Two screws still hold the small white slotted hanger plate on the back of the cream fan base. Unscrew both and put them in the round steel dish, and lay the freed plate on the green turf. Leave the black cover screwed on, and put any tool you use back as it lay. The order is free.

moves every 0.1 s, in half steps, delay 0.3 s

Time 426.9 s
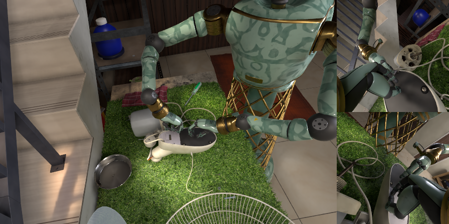C545 R491661382484599498599516495000t515531589i516545591m506537558e481588428 L514660377456589507586544475009t513471604i517450605m503450605e591608336

R503502501510448503500t499507497
R503502501507456502500t500508496
R503500501504466500500i501493496e509508477
R503500501503478501500m500501498
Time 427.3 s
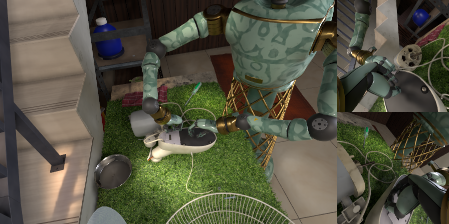C545 R492661382484599498590515540000t515531590i516545591m506537556e483588417 L514660377456589507586544475009t513471604i517450605m503450605e591608336

R503502501503488501500t500507498i501494497
R501502502t500508497i502493496
Rt500509496i502492495m500500499
Rt501510495i502491494 Lt499511502
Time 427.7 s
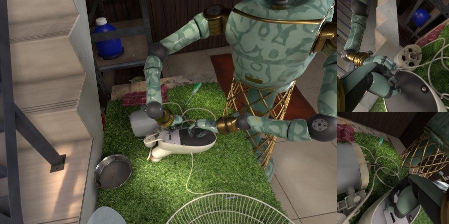C545 R492660382484599498581514557000t516531590i516545591m506537554e485589414 L514660377456589507586545475009t513471604i517450605m503450605e591608336

Rt502510495i500490494
hold
Rt503509495 Lt499512502
Rt503510495i502491495 L500510500
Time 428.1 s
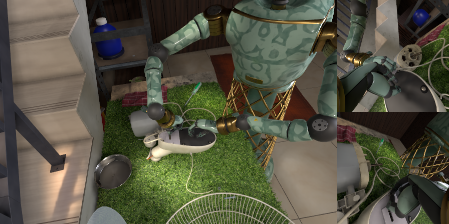C545 R492661382484599498581514557000t513534589i516543590m506537553e485589414 L514660377456589508586545475008t513470604i517450605m503450605e591608336

Ri502491494
Rt503507496i502493496m500500501 Lt499513502
Rt502500499i500501499m499500503
Rt502493500i499508500m500498505
Rt502491501i499510501m500499505
